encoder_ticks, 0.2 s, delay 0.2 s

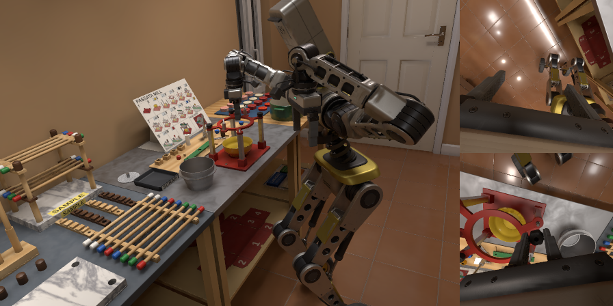R joints 122 54 -93 128 -61 97 -87, 303 -181 238, -1 -1 -100, 32 95 -1, 26. L joints 164 74 -117 125 134 -115 52, 240 300 325, 0 0 -100, -8 -100 0, 110. Torso joints 351. Base. Camera 630 1125 709, -19 -89 -43, -96 25 -10
3437,2661,988,3500,1356,3149,1062,26,3916,2886,721,3466,3567,737,2638,110,351,0,0,2048

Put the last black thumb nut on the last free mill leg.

3400,2664,978,3525,1315,3120,1042,0,3917,2887,721,3466,3567,737,2638,110,351,0,0,2048
